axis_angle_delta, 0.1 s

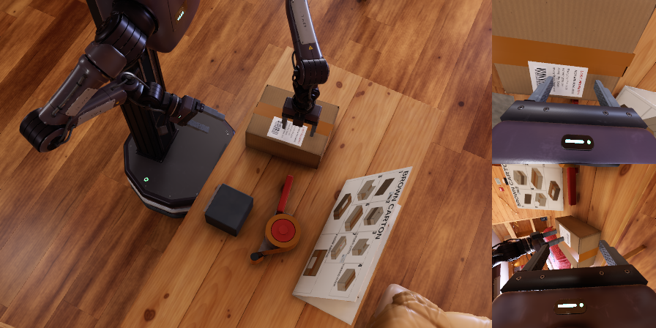R 270 -166 180, 85 18 -50, -49 -10 -87, 99. L 516 -54 128, 1 -7 -100, 100 7 1, 81. Base. Camera 665 -877 1624, -16 39 -91, 93 38 0

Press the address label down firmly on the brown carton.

right position: 0.0 0.0 0.0
left position: -1.2 0.4 0.0; rotation: 0.99 0.15 0.00 0.6; gripper: 7.6
base: 0.0 0.0 0.0
